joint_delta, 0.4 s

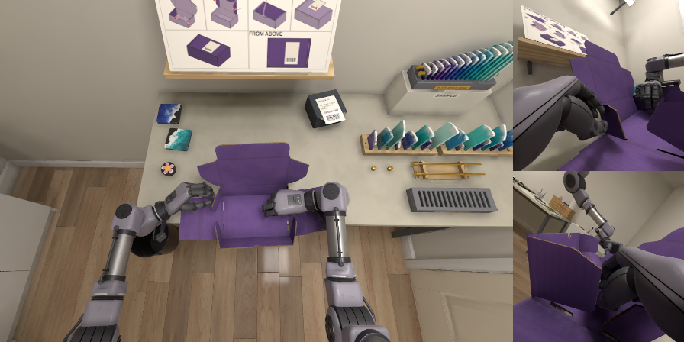R joints 1 -3 93 63 -94 -87, 370 -50 870, -2 47 -88, -4 88 47, 9, tips 16 37 122, 22 61 125, 5 61 125, -11 40 66, -27 38 59. L joints -5 20 85 114 -62 -70, 413 155 903, 13 -83 -55, -66 34 -67, 13, tips 15 -33 124, 22 -61 126, 5 -61 125, -11 -40 66, -27 -38 60. Torso joints 574. Base. Head 0 69. Camera 216 0 1661, 36 0 -93, 0 -100 0

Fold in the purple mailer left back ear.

R499501483497508484537t492463503i500500500m500500500r500500500l500500501 L455430616330522466499t499501500i500501500r500500500l500500499 T499 B500500500
